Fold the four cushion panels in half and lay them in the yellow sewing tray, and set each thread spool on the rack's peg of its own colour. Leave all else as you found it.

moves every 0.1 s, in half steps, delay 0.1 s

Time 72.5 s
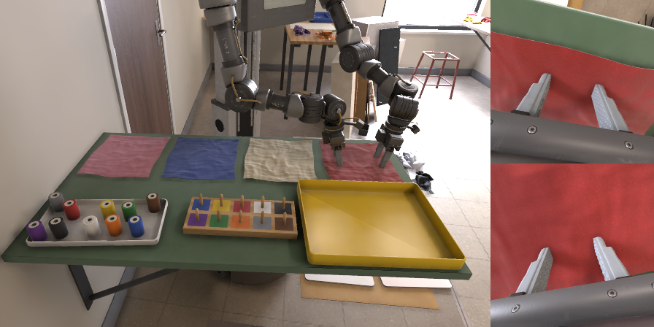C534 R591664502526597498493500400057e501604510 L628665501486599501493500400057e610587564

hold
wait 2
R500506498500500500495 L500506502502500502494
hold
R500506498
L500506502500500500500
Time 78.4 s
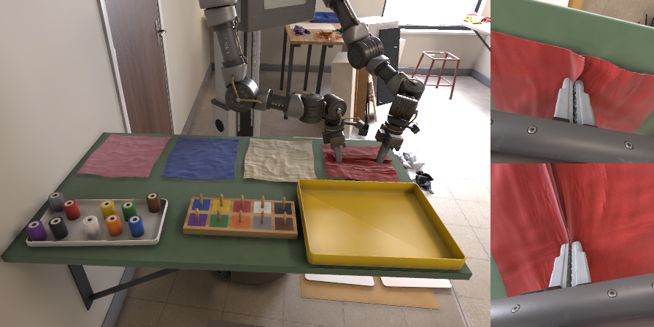C534 R591664502526597498493500400002e501604510 L628665501487599501493500400002e618582561

Le523470479
Le520470480
Le517470480
Le513472479
Le511474479
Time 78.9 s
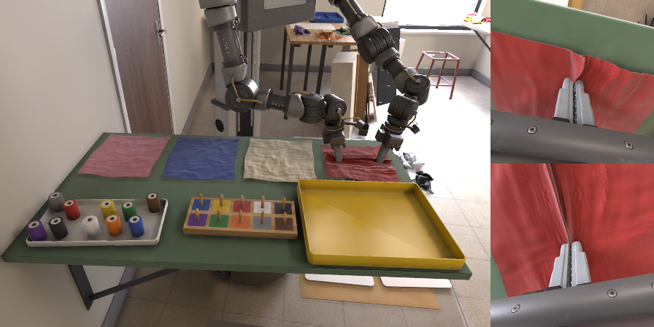C534 R591664502526597498493500400002e501604510 L628665501487599501493500400002e623574557

Le508476481
Le506478483
Le504480484
Le504482484
Le504482484
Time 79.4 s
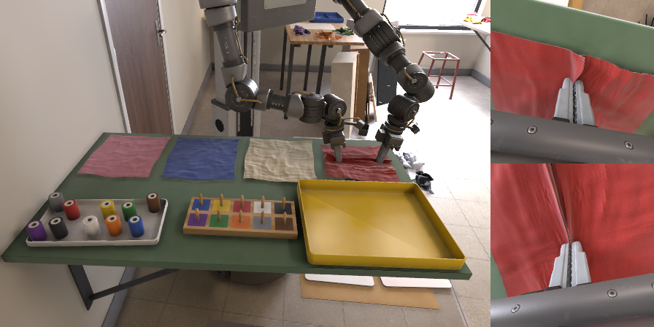C534 R591664502526597498493500400002e501604510 L628665501487599501493500400002e626568553

Le506482487
R498504500 L500500500500500502500
R500496500496500502500 L500494500496500502500
R500482502492500501500 L500480500492500501500
R500466504488500501500 L500464502488500503500
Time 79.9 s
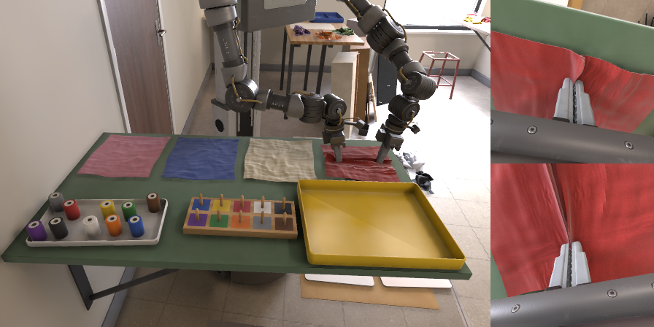C534 R591664502526597497493499400002e501604510 L628664501486599500493499400002e629565552

R499454506486500502500 L500452502486500502500e556492555
R500448504484500502500 L500446502484500502500e556490557
R500446500482500502500 L498444498482500502500e550490556
R500446498482500502500 L498444496482498502500
R500446496482500502500 L500444496482500502500
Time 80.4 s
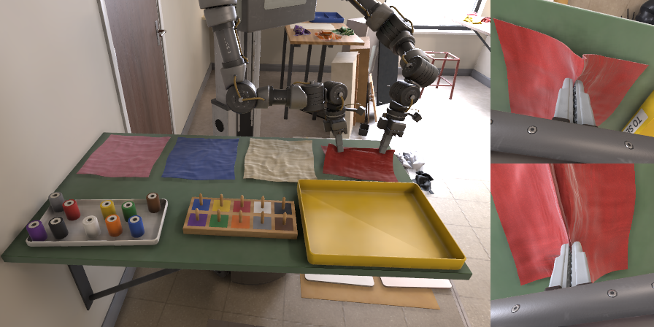C534 R591653503525596485493486401002e501604505 L628653501485598488493486401002e642564566

R500444496484500502500 L501444494482500502500
R499444494484500502500 L501446494484500502500
R499446494484500502500 L499446492484500502500
R499446490484500500500 L499444490484500502500
R500446486484500500500 L498444486484500502500
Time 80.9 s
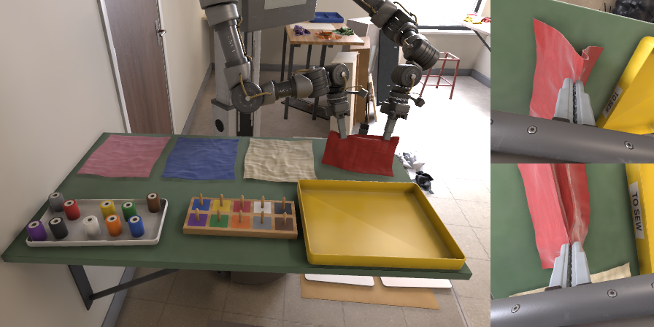C534 R591639502524593471494472404002e505601499 L628639499484595473494472404002e649561577

R500446484486500502500 L500446486486500502500
R500450486486500502500 L500452486486500500500
R499458488488500501500 L499460488488500501500
R499470490490500501500 L497470490492500501500
R499482492 L499480494494500501500
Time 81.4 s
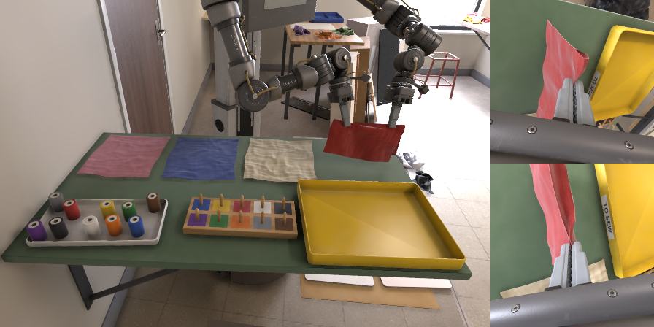C534 R591626499523589460494460408002e509598494 L628626496483591461494460409002e653558582

hold
R498498500498500500500
hold
R500500500
hold
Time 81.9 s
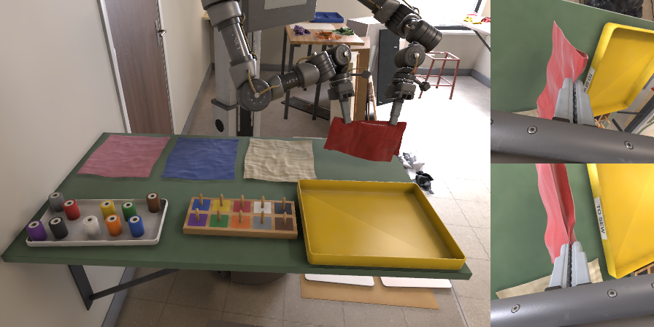C534 R591624498523588457494458410002e510598493 L628623495483590459494458410002e654558583

hold
hold
hold
hold
hold
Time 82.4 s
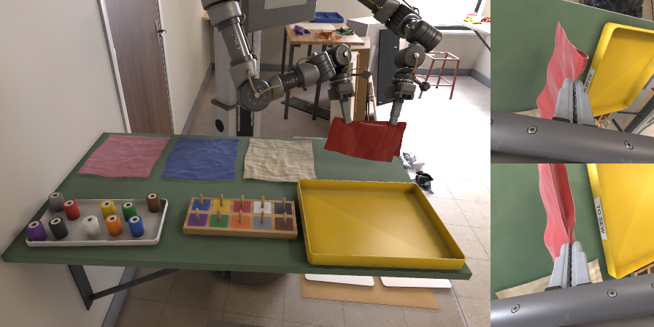C534 R591624498523588458494458410002e510598493 L628623495483590459494458410002e654558583

hold
hold
hold
hold
hold
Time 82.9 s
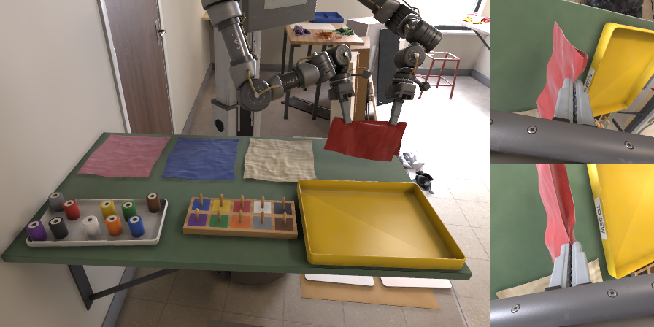C534 R591624498523588458494458410002e510598493 L628623495483590459494458410002e654558583

hold
hold
hold
hold
hold
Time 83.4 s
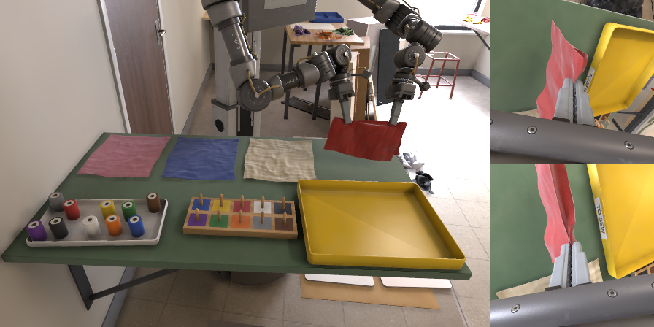C534 R591624498523588458494458410002e510598493 L628623495483590459494458410002e654558583

hold
hold
hold
hold
hold
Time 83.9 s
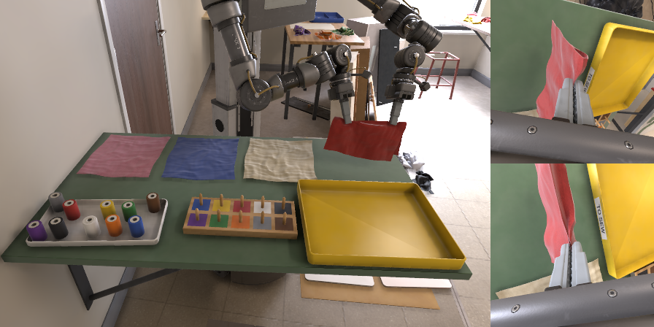C534 R591624498523588458494458410002e510598493 L628623495483590459494458410002e654558583

hold
B501500498
B503500495
B504500493
B504500492
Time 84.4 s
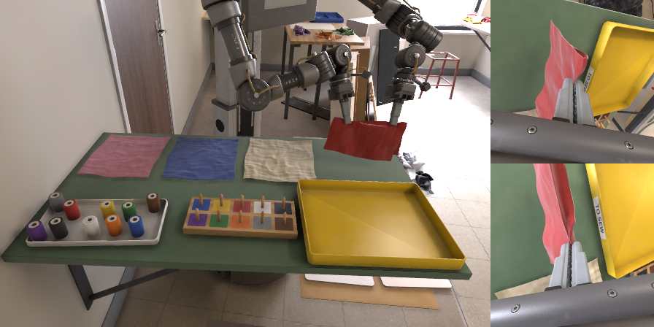C534 R591624497523588457493458410002e510598493 L627623494483590459494458410002e654558581

B505500491
B506500489
B507500488
B507500487
B508500486
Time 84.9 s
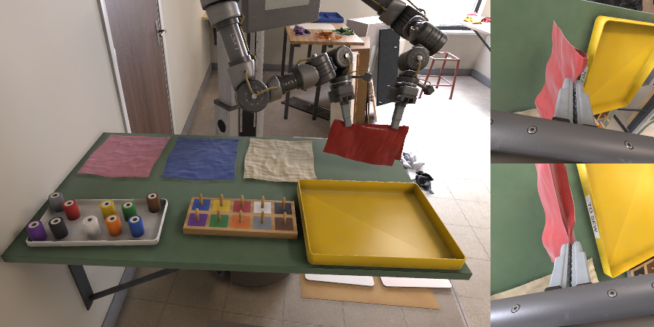C534 R590624491521588456489458410002e509598491 L626623487481590460490458410002e656558574

B508500484
B509500484
B509500483
B509500483
B509500483
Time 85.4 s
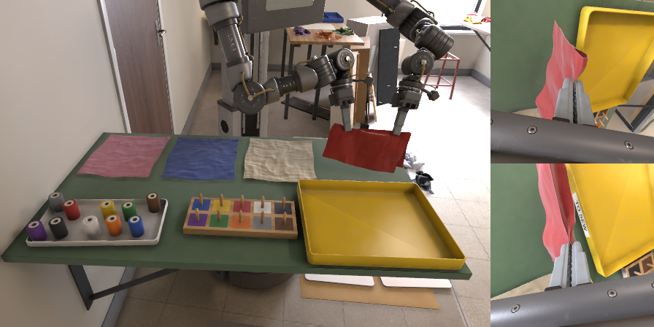C534 R587624483518588455484458411002e506598488 L623623477479590461485458411002e659558562

B510500483
B510500482
B509500483
B509500484
B509500484
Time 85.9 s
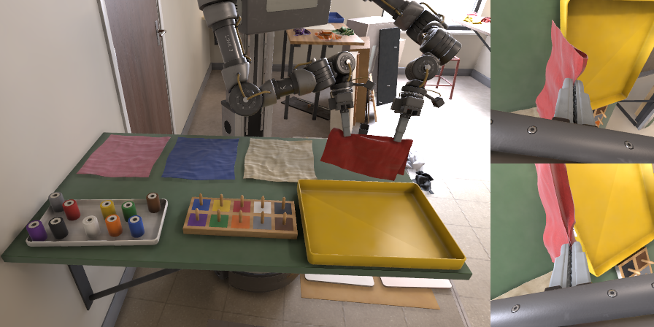C534 R584624475515588454478458412002e504598485 L620623466476590463479458412002e661558549

B508500484
B507500486
B507500487
B507500488
B506500489
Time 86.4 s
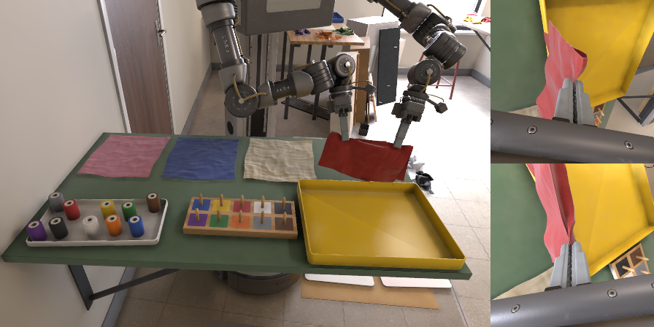C534 R581624468513588453474458413002e501598483 L616623457474590464474458413002e662558538

B505500491
B504500493
B503500494
B502500496
hold
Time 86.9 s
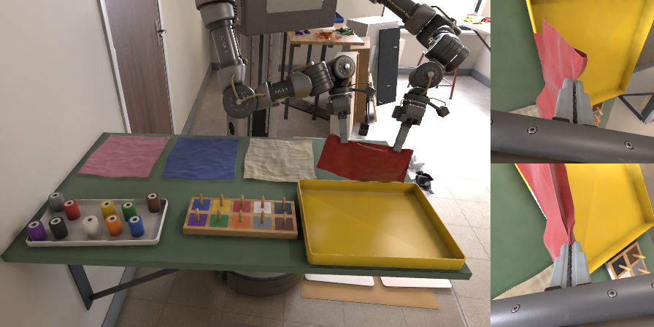C534 R579624464511588453471458414002e500598481 L614623453473590465472458414002e662558531

hold
hold
hold
hold
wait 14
Le489520505
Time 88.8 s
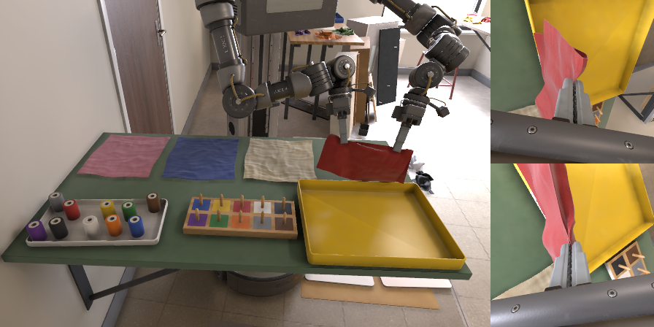C534 R579624464511588453471458414002e500598481 L614623452473590465471458414002e662558530

Le481534508
Le477540507
Le477536507
R498500496 L498500496
R498500486500498500500 L499500488500498500500
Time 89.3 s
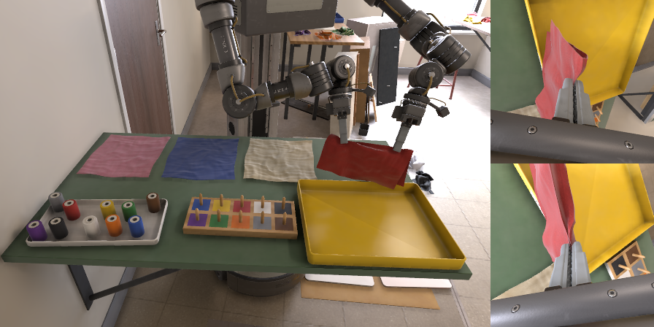C534 R579624464511588453471458414002e500598481 L614623452473590465471458414002e658565532

R497500473 L499500478e496490483
R494500463498496500500 L496500467498496500500e495486477
R494500451498494500500 L495498457498494500500
R493498441498494500500 L496500449498494500500
R492498435498494500500 L495500443498494500500
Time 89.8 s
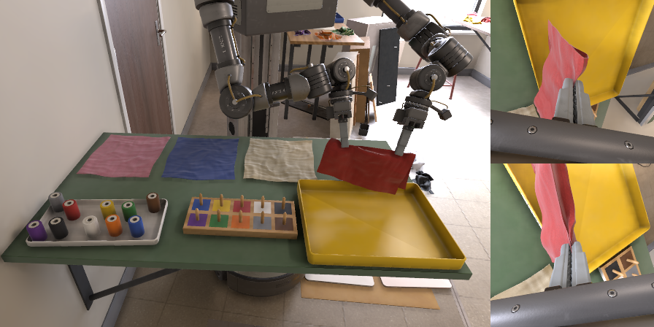C534 R578624457512587453474457414002e498597479 L613623446474589464474457413002e655564527

R492500433496494500500 L495500443496492500500
R492500431496492500500 L495500441496492500500
R492498433496492500500 L495502443498492500500
R492500433498492500500 L495500441498492500500
R492500433498492500500 L495500443496492500500e460494461
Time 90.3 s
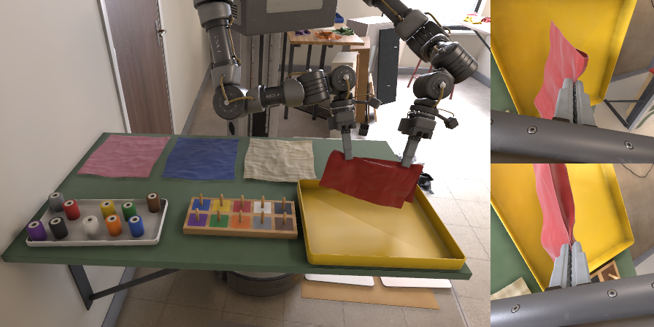C534 R577624440515587452479456413002e494596475 L612624432476589461480456413002e648561517

R492502433496492502500 L495502443496492500500
R492502433496492502500 L493504443496492500500
R492504433496494500500 L493504441496492500500
R492506433496494500500 L493508441496492500500
R492508433496492500500 L495510441496492500500
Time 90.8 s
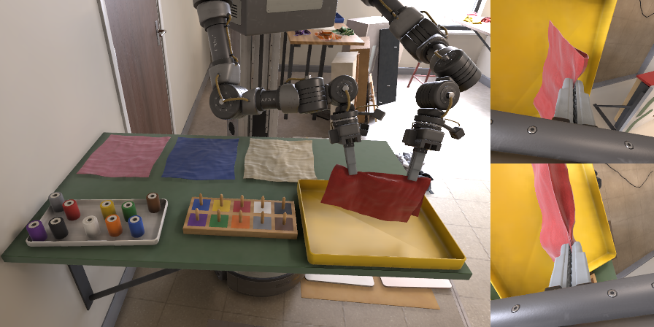C534 R575625423518586452485454413002e493594471 L611625417478588457485454413002e638558507

R492512433496492502500 L493512443496492500500
R493512441496494500500 L494510449496492500500
R494510453498494500500 L499506456496494500500
R495508461498494500500 L510494451492492499500e431464457
R496506465 L498502464e428470465
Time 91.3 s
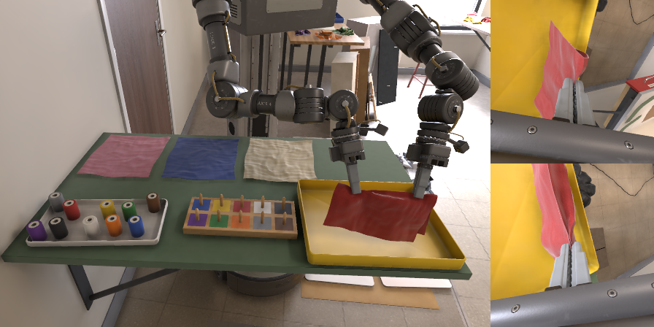C534 R573628408521585451490452413002e492590465 L609627403481587454491451413002e622550496

R496506469498498502500 L488514478e457504489
R495506475498498502500 L496516485500498498500e485528508
R499506478498496500500 L506510485502496500500e487526508
R500506480498496500500 L505500474496496500500e476514499
R498506480 L501500474e460516499
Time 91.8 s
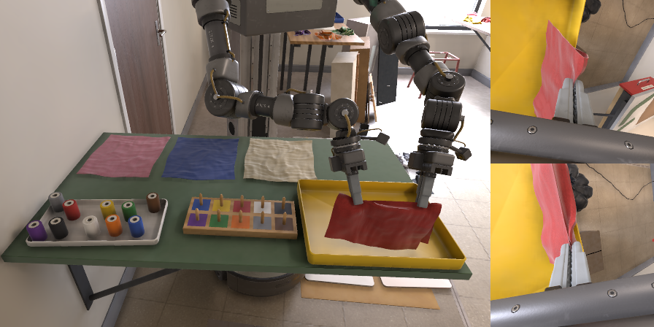C534 R572629400522584450493450413002e492588461 L609629397483586451493450414002e612550492

R496504483 L497508490500498498500e460518501
L495512505504498500500e472512501
Le488506501
hold
hold
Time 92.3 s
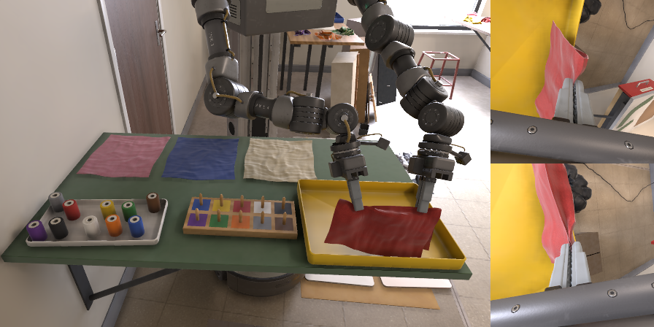C534 R572630397523584450494450413002e492586459 L608630395483586452495450413002e606553492

hold
hold
hold
hold
hold
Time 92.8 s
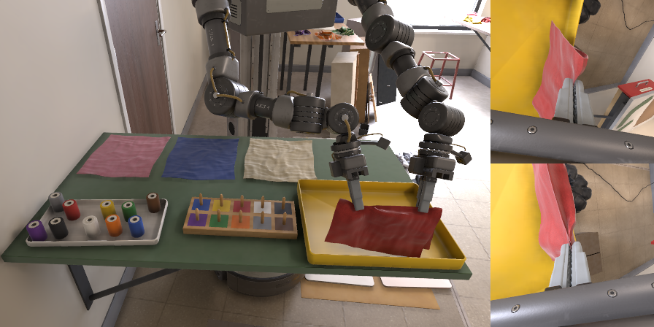C534 R572630397523584450494450414002e492587459 L608630395483586451495450414002e606553492

hold
hold
hold
hold
hold
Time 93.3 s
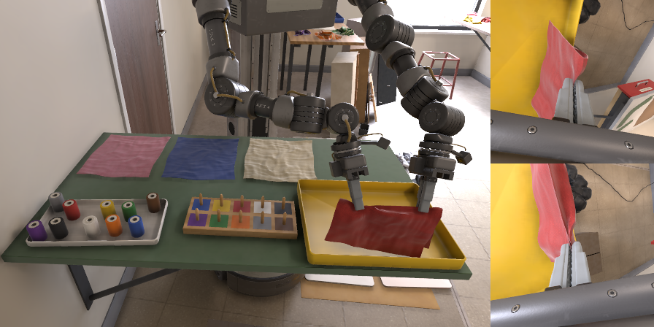C534 R572630397523584450494450414002e492587459 L608630395483586451495450414002e606553492

hold
hold
hold
R500502500498498500500 L500504500
R500506502496498502500 L500508502496500502500e498516504
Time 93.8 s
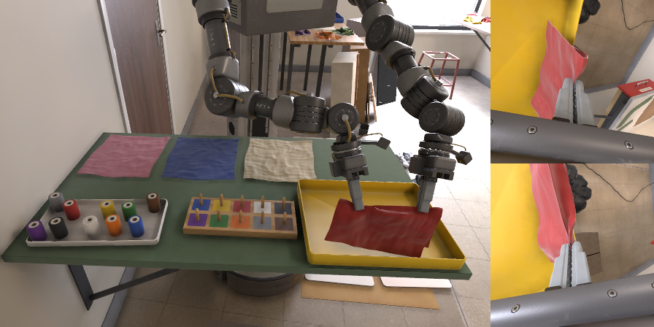C534 R572630397523584450494450414002e492587459 L608630395483586451495450414002e606553492

R500512504494498501500 L502512502494500501500e495532511
R499514506492500501500 L502518504494500501500e492540519
R501518510492500499500 L501520506492500499500e491544523
R501520512492498501500 L501522510492500501500e488552529
R500520518 L500520518494500501500e484558534
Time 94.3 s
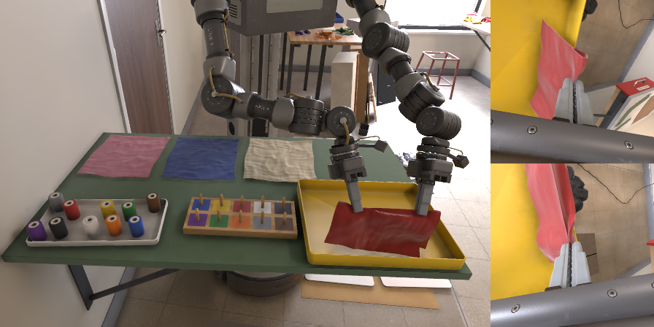C534 R572633398523582447495446416002e489586458 L609633395483584448495447415002e605559495

R499520526 L501520524e486556537
R500520530 L502518531498500500500e489554539
R500520532 L502520532e491550539
R502520531 L502522532500500500500e496542534
R500522530500500500500 L503524529502500500500e503532527
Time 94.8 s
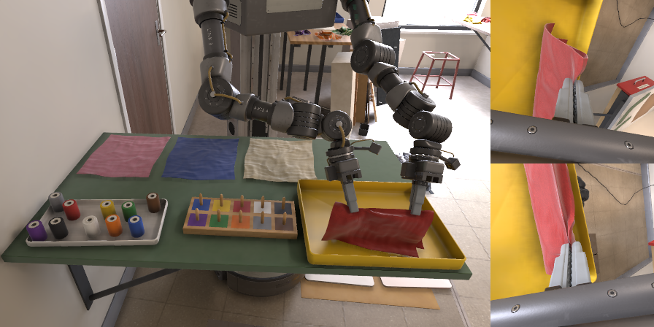C534 R572638404523580445496444417002e487587459 L609638402483582445495444417002e601573504

R501524526502500500500 L503524527e503524523
R501526526 L501526526502500500500e500522520
R501526526502500500500 L503526525502500500500
R501526526502500498500 L503526525
R501526524504500498500 L503526525502500498500
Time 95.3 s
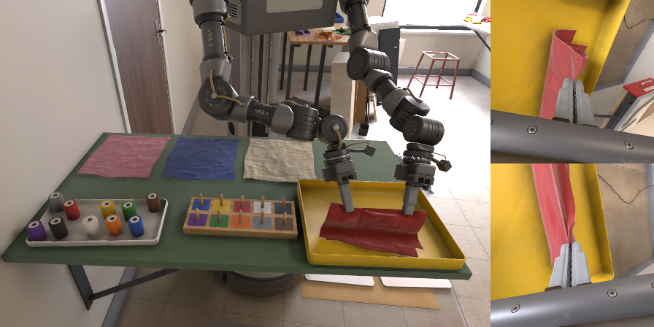C534 R573645411523581446496445416002e486589461 L609645408483583447495446416002e602579510

R501528524 L501528524504500498500
R501528524 L501526522
R501528524502500500500 L501528522502498500500
R501528522 L503528525502498500500
R501528522502500500500 L503528523502500500500
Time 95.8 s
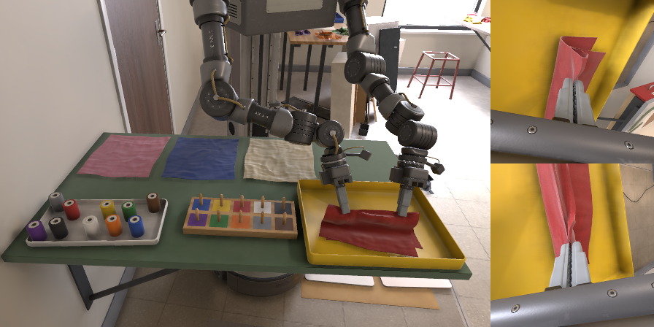C534 R573652417523582448495447415002e486591464 L610652414483584449495448415002e601583514

R501526522502500500500 L501528522502500500500
R500524520 L502526520502500500500
R500522516502500500500 L502522516
R501518512 L501516512502500500500
R499514510 L501514510
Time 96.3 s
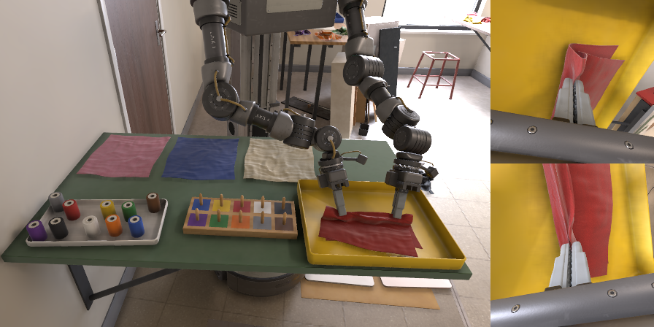C534 R573658422524583449495449414002e487592466 L610658420483585451495449414002e602586517

R499510508 L501510506
R498506504 L502506504
hold
hold
hold
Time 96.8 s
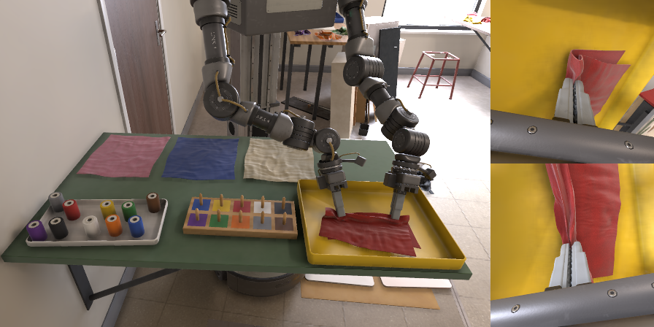C534 R573660424524583450495449414002e487593467 L610660421483586451495450414002e602586518

hold
R500500502502500502510 L502498502500500498510
R500498502502500502516 L502498502500500498516
R502496504 L500498504
R502496504502500500507 L499496506500500500511
R502496504 L499496506
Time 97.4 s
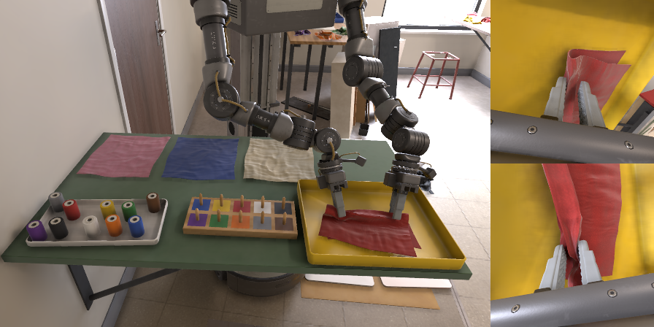C534 R573660424523584450495450414018e488593467 L610660422483586451494450414018e602587519

R502496504 L500496504
hold
hold
hold
R501490510 L499490510502500498500
